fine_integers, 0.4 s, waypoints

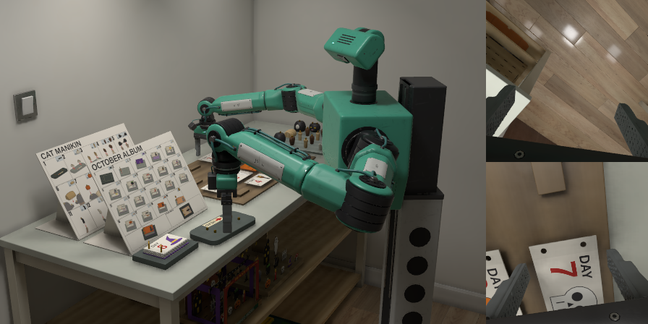R 541 -743 41, 1 0 -100, 85 -52 1, 85. L 457 405 252, 0 0 -100, 0 100 0, 110. Base. Camera 453 1839 876, -2 -95 -32, -100 2 0
54063,-74257,4080,27406,15313,219,8520,45730,40516,25192,2,-31393,2,11000,0,0,0

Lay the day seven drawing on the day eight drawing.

54021,-74350,3025,27393,15308,221,8520,45731,40535,25213,2,-31402,14,11000,7,0,-1
